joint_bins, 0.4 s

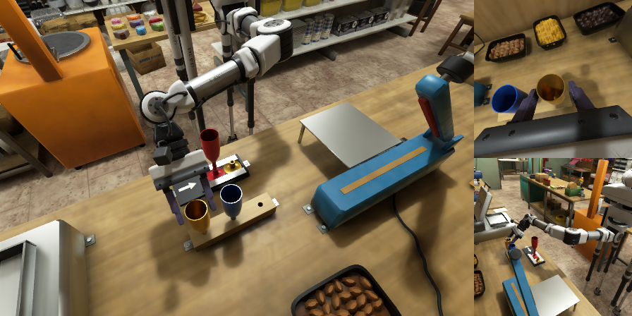R joints 2 99 96 78 127 78 -84, 857 -400 136, 72 -3 -69, -5 -100 0, 60. Torso joints 638. Base. Camera 1094 -413 572, -57 28 -77, 46 89 -3

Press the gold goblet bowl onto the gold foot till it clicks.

128 128 128 128 128 128 128 80 128 128 128 128
